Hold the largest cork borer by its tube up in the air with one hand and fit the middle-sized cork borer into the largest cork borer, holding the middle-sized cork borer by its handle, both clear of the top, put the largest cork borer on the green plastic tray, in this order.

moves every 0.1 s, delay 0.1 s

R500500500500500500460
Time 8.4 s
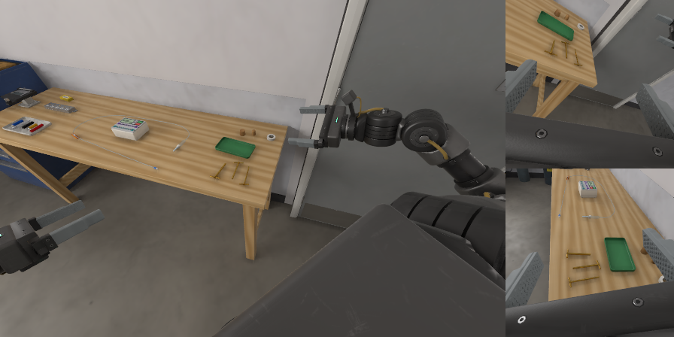C547 R531585374414527544537471588110e632589302 L415589305555526579581461456110e360599198

R498505504499502500460
R496513510497506500460
R492525518494511500460
R488536526491515499460
R485545533489520499460
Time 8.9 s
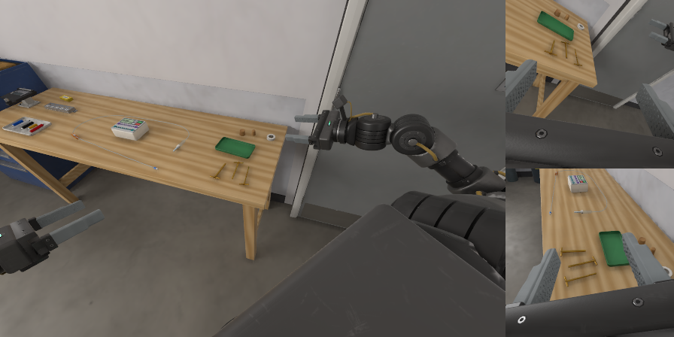C547 R528594380421531553548477585054e630589306 L415589305555526579581461456110e360599198

R484552538488523499467
R483556539487525499500e467526531
R483556538486525499500e456539529
R478552532485526499500e446546527
R473546524485526499500e436545526
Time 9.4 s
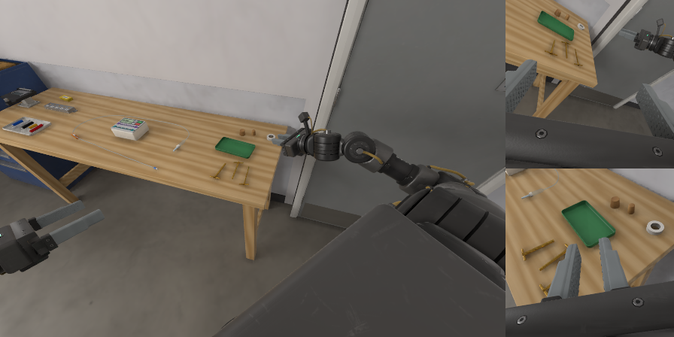C547 R519621399448547572579494561021e612604320 L415589305555526579581461456110e360599197

R464538514485527498500e424542527
R458532506484529498500e408541525
R453524500484530499500e389539518
R450520496484529499500
R449520493484529498500
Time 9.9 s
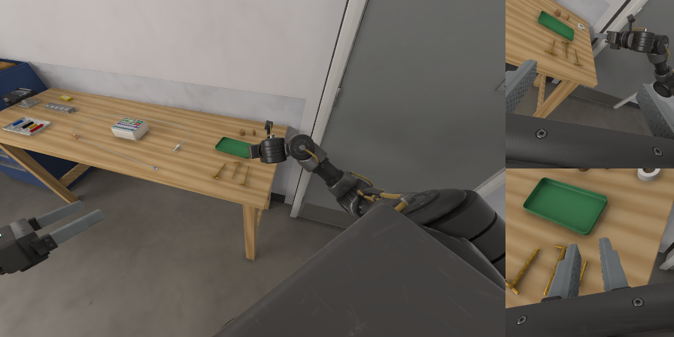C547 R499637403486567573599503517021e566623330 L415589305555526579581461456110e360599197

R450523491484528498500
R458524493486525498500
R470524496490519499500
R481523499493512499500
R491520502496506500500
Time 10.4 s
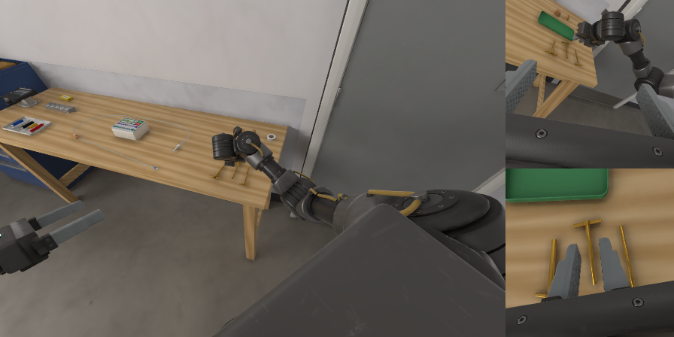C547 R481649400512581557598500479021e535620333 L415589305555526579581461456110e361599197

R497514502
R500507501
hold
hold
R500505502
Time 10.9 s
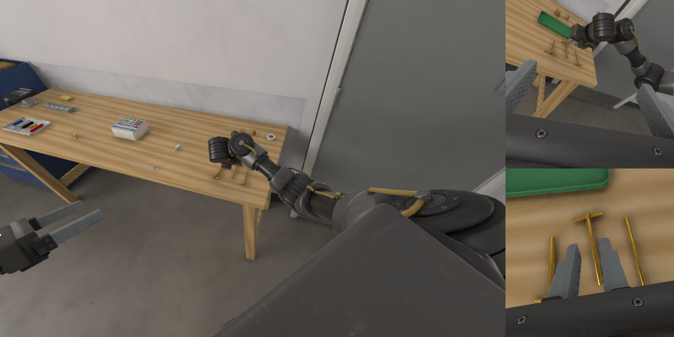C547 R480652401513582556597500477021e535619335 L415589305555526579581461456110e360599198

R500511504
R501519506500501500500
R501523506
R502524504
R501520502
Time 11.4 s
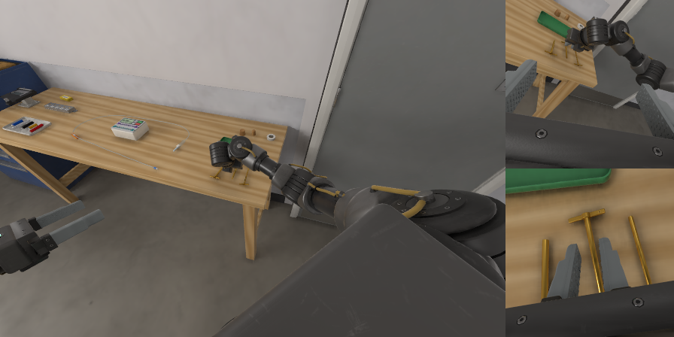C547 R480661403514582556597500476021e538616338 L415589305555526579581461456110e360599197

R501514501
R500509500
hold
hold
R500500500
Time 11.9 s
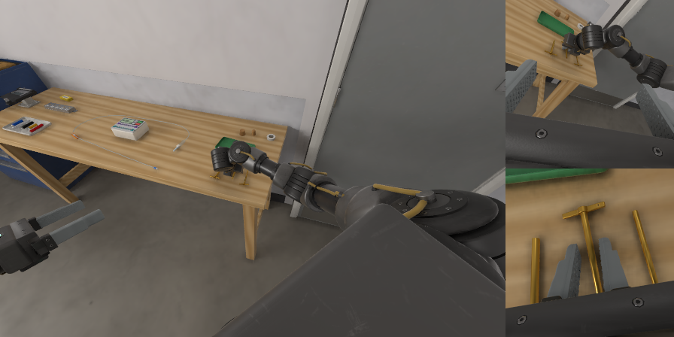C547 R480666404513582556597500477021e538615339 L415589305555526579581461456110e360599198

R500500500500500500478
hold
hold
hold
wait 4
R500496500
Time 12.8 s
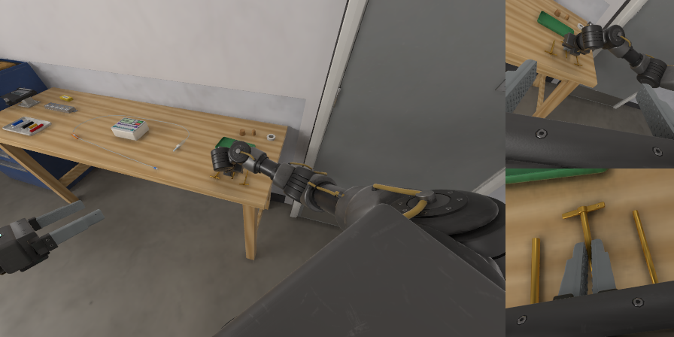C547 R480666404513582556597500477006e538615339 L415589305555526579581461456110e360599198

R500490499
R500482498501498500500
R499476495502496499500
R497472490505492497500
R494472484507487495500 L501500501499500500460
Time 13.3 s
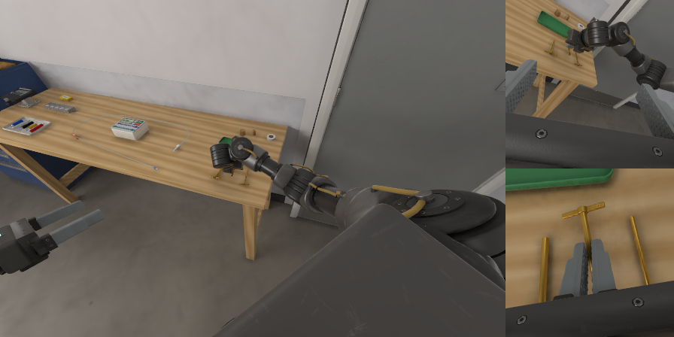C547 R480657402511580559598499483006e539617337 L415589305555526579581461456110e360599197

R492476477510481493500 L505505507496498498460
R490480472512477492500 L510510515491496495460
R488484468514473491500 L517518526485493492473
R487485466515472491500 L522523534479490490500
R486486465515471490500 L526529541475488488500
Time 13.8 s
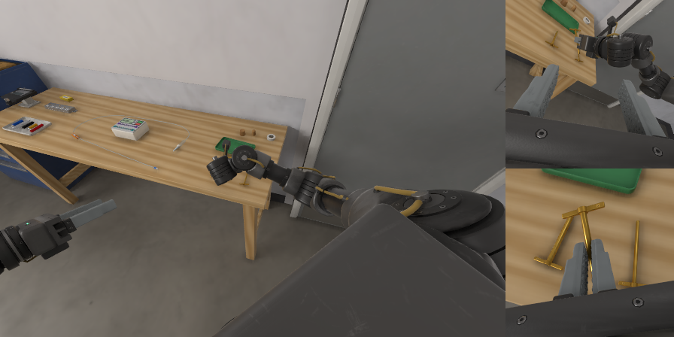C547 R474646387493564576597485521006e549617339 L421596314552536578579446472066e363601212

R485486463514471490500 L529531544473487487500
R485487463514471490500 L530533545471486486500
R486487462514472490500 L530532544471486486500
R486487462514472490500 L531532544471486486500
R486488463513473490500 L531531543472487487500
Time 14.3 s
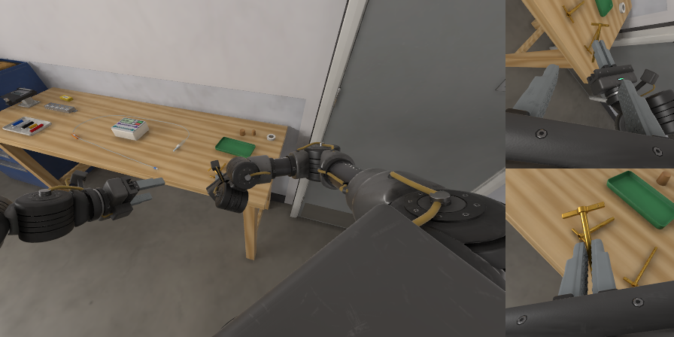C547 R467639368463547580572460557006e548597353 L436612337547560565563426522066e375598246

R488488467513475491500e468455518 L529529539475488488500
R490491471511479492500e469458514 L525527534479489489500
R493493480508485494500e475467509 L519521525485492492500
R495496486505490496500e482480504 L513515517490495495500
R498497493503495498500 L507507509495497498500
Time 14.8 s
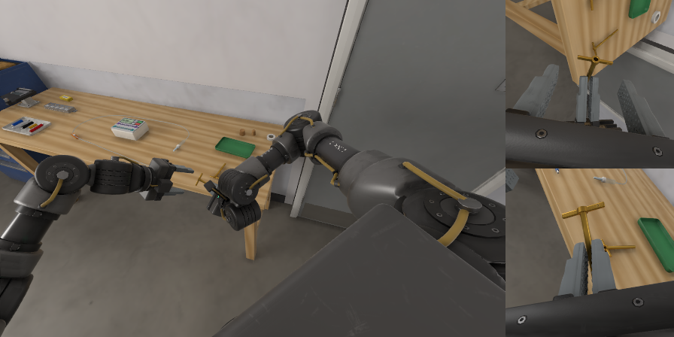C547 R462635355442540571545442568006e535580359 L448624352549571550545430555066e391594265

R499499498501498499500
L500500500
hold
hold
hold
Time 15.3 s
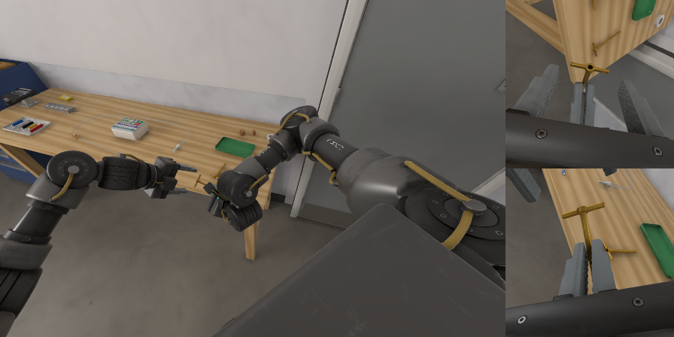C547 R462634354441540571543441568006e534579359 L449625353549572550544430556066e392594266

L503504503
L506509507
L509514510
L510515511500500501500
L509513509
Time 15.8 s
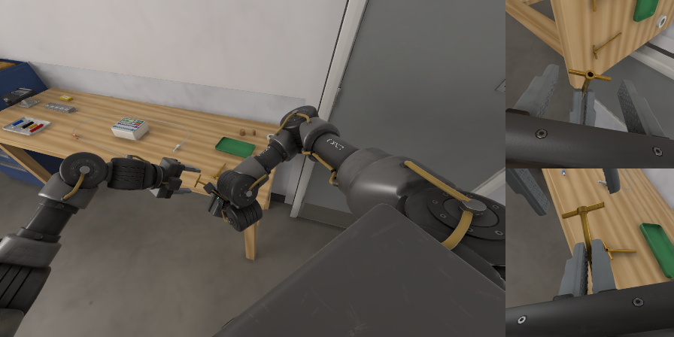C547 R462634354441539571543441568006e534579359 L452630357549572550545431557066e395595268

L506509506
L503504503
hold
L500500500
L500500499500500500460
L500500499500500500460
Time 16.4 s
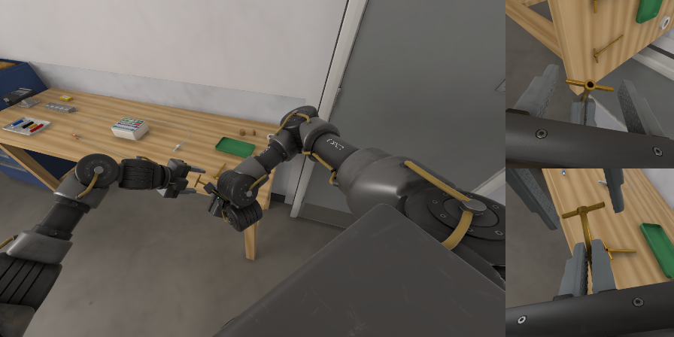C547 R462634354441539571543441568006e534579359 L453632359548572550545431557066e397595269

L500500500500500500460
L500500500500500500460
L500500500500500500490
L500500500500500500490
L500500500500500500490
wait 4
R500499499500500500516
hold
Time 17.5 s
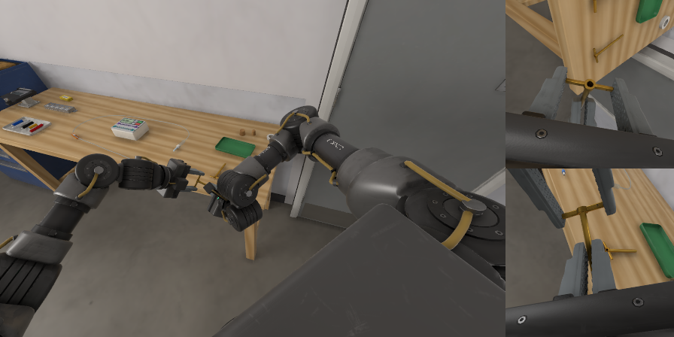C547 R462634354442540571543441568006e534579359 L453632358548572550545431556049e397595269

hold
R500500500
R502499498
R505497494
R513495493 L497497500501499501500
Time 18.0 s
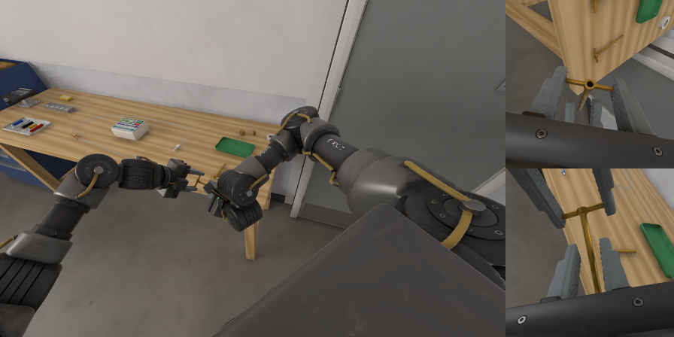C547 R463634354442540571543441568022e536581359 L453632359548572550545431556049e398595269

R520493496499501501500 L492492503502497502500
R523493506497504502500 L483482506505493504500
R521497517494509503500 L472472510509490507500
R515501525491515503500 L462464513513487509500
R507505530487520504500 L455458515515485510500
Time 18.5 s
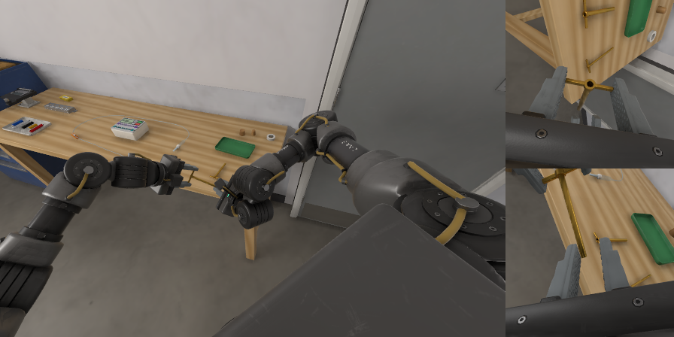C547 R472632357447542573550446568022e552584359 L445624362537570561544429555049e391593266

R501506532485522506500 L455457514514484510500
R498506533485523507500e529562464 L460460513513485510500
R497506533485524507500e506567456 L466465511511487509500
R496506534484526507500e482563454 L473474508509490506500
R496507534483528507500e463548461 L480482505506494504500
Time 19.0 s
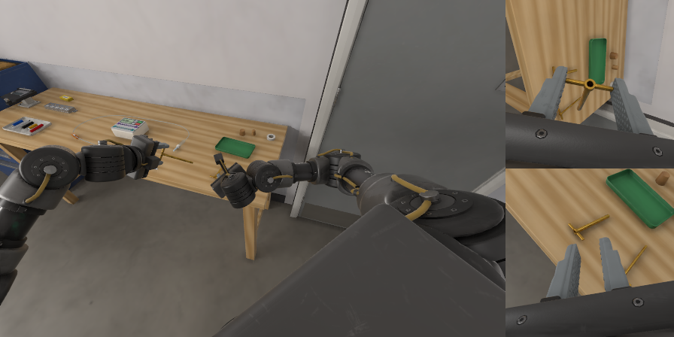C547 R472635373473559576579469553022e561615339 L424604368509558581543425549049e384588263

R495508534482529508500 L489491503503497502500
R494509533482529508500
R494509533482529507500
R493508532482529507500
R492508531482529507500
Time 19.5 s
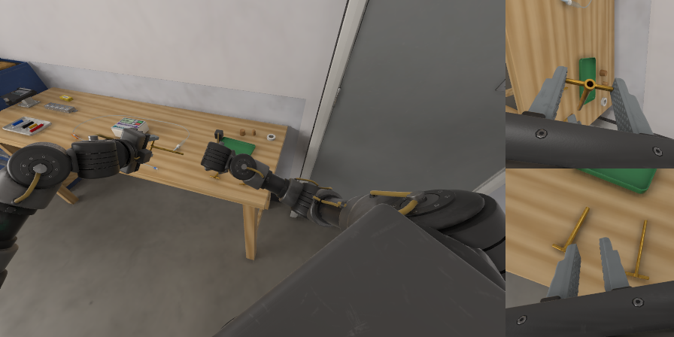C547 R470640391499580560599491513022e536623330 L421601369504555583543424548049e384587263

R491508530482529507500
R491509529483527507500
R491512527484525506500
R493516521487520505500
R494518515491514504500
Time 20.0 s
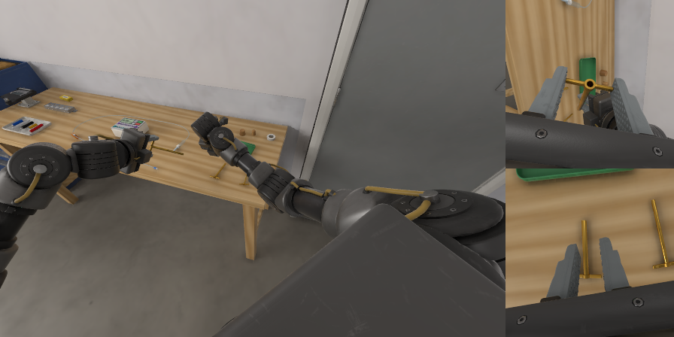C547 R467646406511594531595500468022e514608336 L421601369504555583543424548049e384587263

R496518509495508502500
R498515505498504501500
R499509501
hold
hold
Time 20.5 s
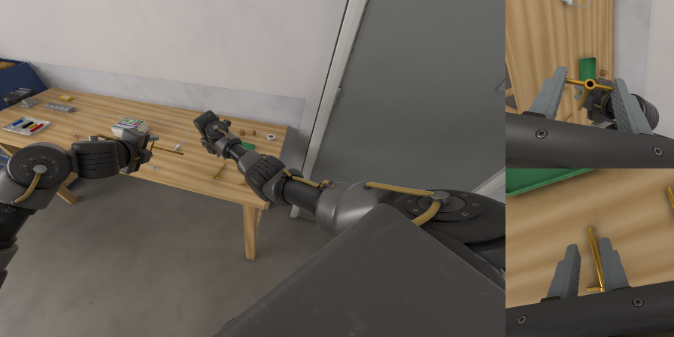C547 R466653409511597523591500458022e510604337 L421601369504555583543424548049e384587263

R500500500
hold
R500503500
R500508499500499500500
R500516499
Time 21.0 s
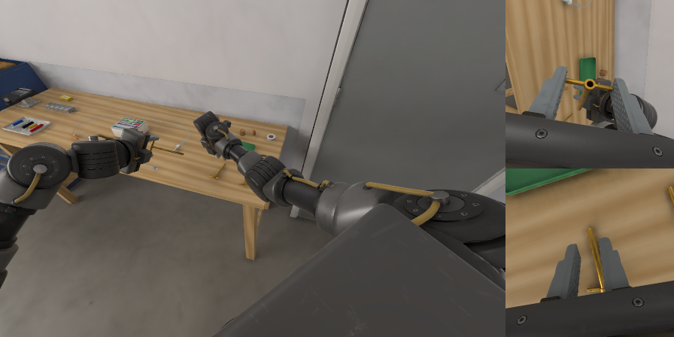C547 R466654409511597524591500458022e510604337 L421601369504555583543424548049e384587263

R500523499500499501500
R499525500500499501500
R500523500500499500500
R500516500
R500511500
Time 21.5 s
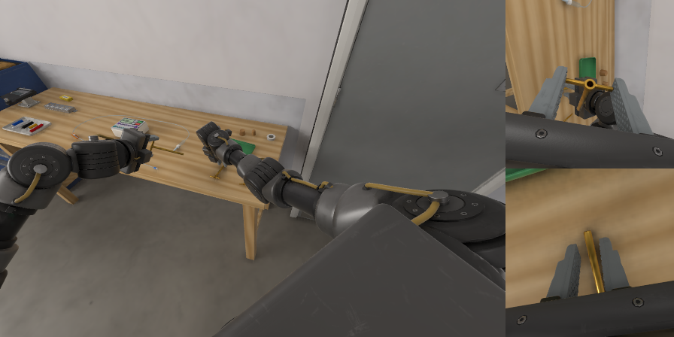C547 R466665409510597523592500460022e509605336 L421601369504555583543424548049e384587263

R500506500
hold
R500501499500500500477
hold
hold
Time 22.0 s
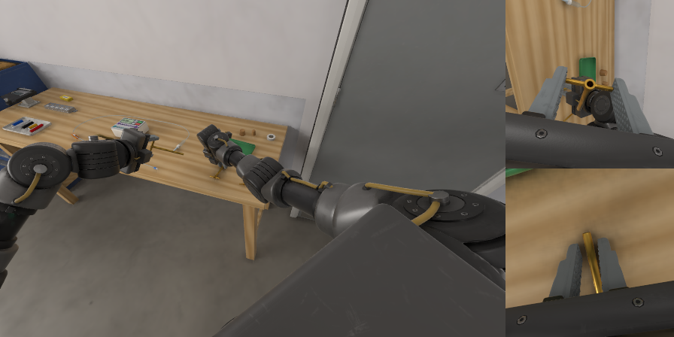C547 R465667409510597524592500460008e509604336 L421601369504555583543424548049e384587263

hold
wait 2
R500496500
R500491500
R500481499500501501500
R501475497500503503500
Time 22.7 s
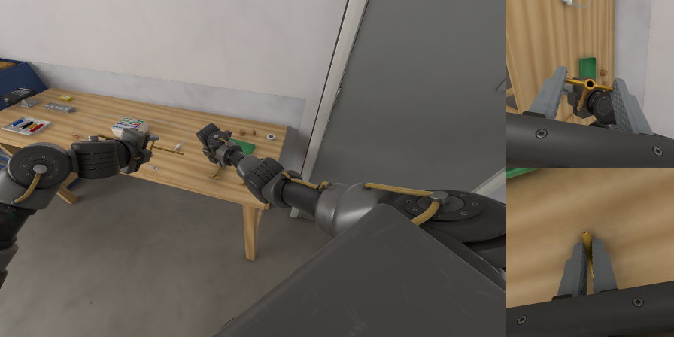C547 R465663409510597524591500460008e510605336 L421601369504555583543424548049e384587263

R500472493501507507500
R500472488500512510500
R499474483500517515500
R498478479500521519500
R498482476501523521500
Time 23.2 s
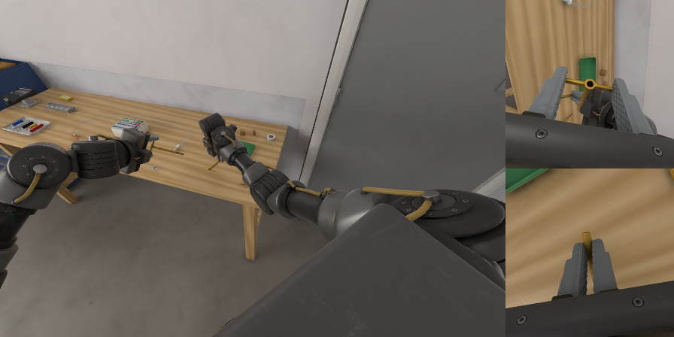C547 R465650402495597524578519440008e514616329 L421601369504555583543424548049e384587263

R498483476501525521500
R498483476500525522500
R498483476500525523500
R499482477500525522500e507520475
R499482477500525521500e510517478 L501500499
